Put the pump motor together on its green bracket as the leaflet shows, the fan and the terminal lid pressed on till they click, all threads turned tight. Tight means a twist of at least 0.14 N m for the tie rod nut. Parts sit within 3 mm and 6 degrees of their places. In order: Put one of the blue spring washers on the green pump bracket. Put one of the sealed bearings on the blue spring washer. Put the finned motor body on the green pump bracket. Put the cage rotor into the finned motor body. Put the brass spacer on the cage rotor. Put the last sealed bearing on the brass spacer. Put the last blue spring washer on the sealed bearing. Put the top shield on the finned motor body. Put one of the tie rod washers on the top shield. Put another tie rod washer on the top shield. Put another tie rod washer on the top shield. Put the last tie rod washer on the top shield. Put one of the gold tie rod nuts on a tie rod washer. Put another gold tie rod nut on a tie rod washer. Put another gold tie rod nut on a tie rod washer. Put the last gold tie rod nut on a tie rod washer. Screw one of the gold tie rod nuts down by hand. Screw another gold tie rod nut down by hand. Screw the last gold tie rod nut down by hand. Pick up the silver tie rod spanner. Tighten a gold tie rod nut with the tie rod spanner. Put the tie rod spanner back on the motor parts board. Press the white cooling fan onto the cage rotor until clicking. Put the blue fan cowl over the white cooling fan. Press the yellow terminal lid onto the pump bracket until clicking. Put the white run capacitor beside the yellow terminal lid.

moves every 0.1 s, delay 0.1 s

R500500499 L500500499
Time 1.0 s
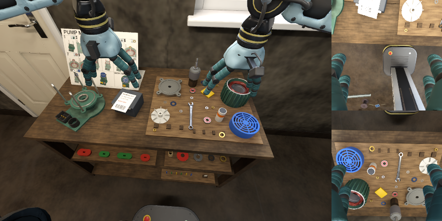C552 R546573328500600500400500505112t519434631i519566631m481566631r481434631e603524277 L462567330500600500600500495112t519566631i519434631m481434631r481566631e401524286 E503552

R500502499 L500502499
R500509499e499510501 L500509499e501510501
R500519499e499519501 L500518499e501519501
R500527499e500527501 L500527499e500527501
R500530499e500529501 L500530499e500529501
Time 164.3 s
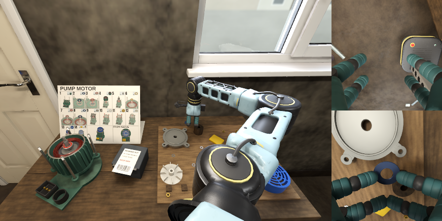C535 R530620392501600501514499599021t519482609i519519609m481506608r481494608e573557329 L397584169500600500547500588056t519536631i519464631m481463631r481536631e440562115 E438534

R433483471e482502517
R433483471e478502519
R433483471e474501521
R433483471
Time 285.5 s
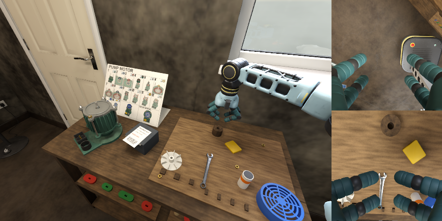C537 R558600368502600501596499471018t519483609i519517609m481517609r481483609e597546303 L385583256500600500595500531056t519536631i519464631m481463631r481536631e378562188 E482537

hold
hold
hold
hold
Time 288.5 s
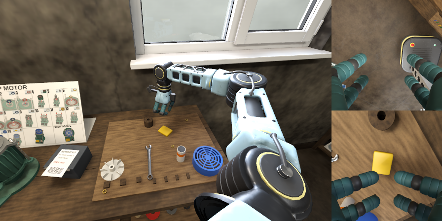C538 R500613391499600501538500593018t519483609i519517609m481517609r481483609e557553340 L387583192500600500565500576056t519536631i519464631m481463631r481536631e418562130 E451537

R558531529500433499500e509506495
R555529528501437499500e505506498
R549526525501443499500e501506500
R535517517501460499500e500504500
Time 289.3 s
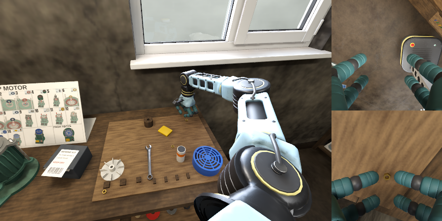C538 R526628405500600500437500578018t518483609i519517609m481517609r481483609e561557339 L387583192500600500565500576056t519536631i519464631m481463631r481536631e417562130 E451537

hold
R499504500500506500500
R499508501500512500500
R498513501500518500500
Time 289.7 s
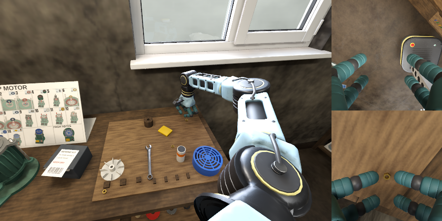C538 R526628405500600500439500579018t518483609i519517609m481517609r481483609e561557339 L387583192500600500565500576056t519536631i519464631m481463631r481536631e417562131 E451537

R497515502500521501500
R497515501500519501500
R499515501500515500500
R499518500500510500500
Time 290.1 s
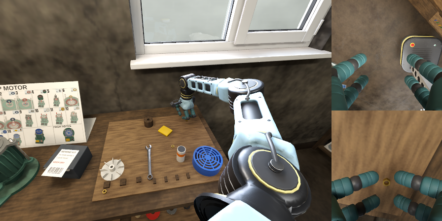C538 R525633406500600500455500589018t519483609i519517609m481517609r481483609e559558340 L387583192500600500565500576056t519536631i519464631m481463631r481536631e417562130 E451537

R500522499
R500521499
R500517499
hold
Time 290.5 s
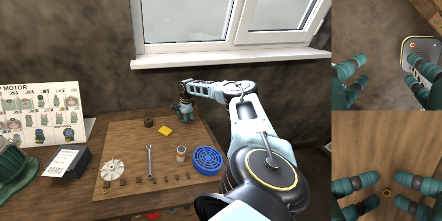C538 R525640406500600499463501593018t518483609i519517609m481517609r481483609e556560341 L387583192500600500565500576056t519536631i519464631m481463631r481536631e417562130 E451537

hold
R501501499
hold
hold
hold
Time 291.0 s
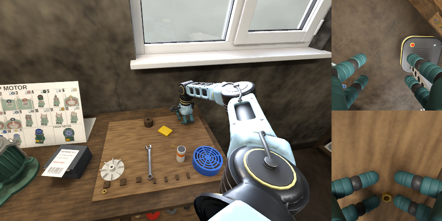C538 R525642406500600500463500593018t518483609i519517609m481517609r481483609e555561341 L387583192500600500565500576056t519536631i519464631m481463631r481536631e417562130 E451537

Rt500505500i500495500m500495500r500505500
hold
Rt500505500i500495500m500495500r500505500
Rt500505500i500495500m500495500r500505500
Rt500505500i500495500m500495500r500505500
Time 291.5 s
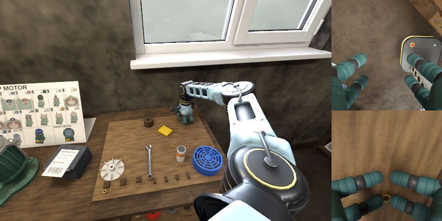C538 R525642406500600500463500593007t519489609i519512609m481512609r481488609e555561341 L387583192500600500565500576056t519536631i519464631m481463631r481536631e417562130 E451537

Rt500505500i500495500m500499500r500500501
Rt500505500i500495500r500499500
Rt500502498i500498498m500497498r500503498
Ri500497497m500495498r500504498
Rt500501498
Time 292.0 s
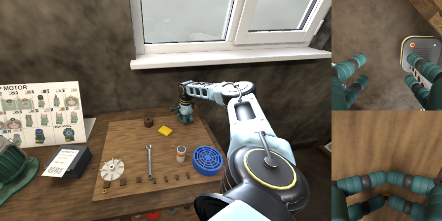C538 R525642406500600500463500593000t519494609i519507609m481509609r481490609e555561341 L387583192500600500565500576056t519536631i519464631m481463631r481536631e417562131 E451537

hold
Ri500498499
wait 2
R500497499
R500492499
R500483499r500505498
R501475499
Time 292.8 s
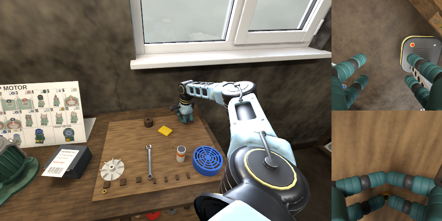C538 R525640406500600500463500593000t519494608i519507609m481509610r481490609e556560341 L387583192500600500565500576056t519536631i519464631m481463631r481536631e417562130 E451537

R501469499
R500469499
R500477499
R500487500
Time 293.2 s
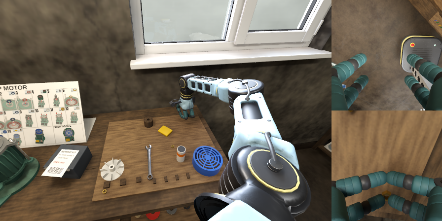C538 R525631406500600500462500593000t519494608i519507609m481509610r481490610e559558340 L387583192500600500565500576056t519536631i519464631m481463631r481536631e417562131 E451537

R501495500500500500500
hold
R500499499
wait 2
Rt500501499 B502504499
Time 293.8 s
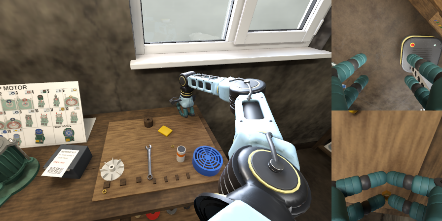C538 R525630406500600500462500593000t519494608i519507609m481509610r481490610e559558340 L387583192500600500565500576056t519536631i519464631m481463631r481536631e417562130 E451537

B506510498
B510517496
Ri500499499 B514524495
B518531494
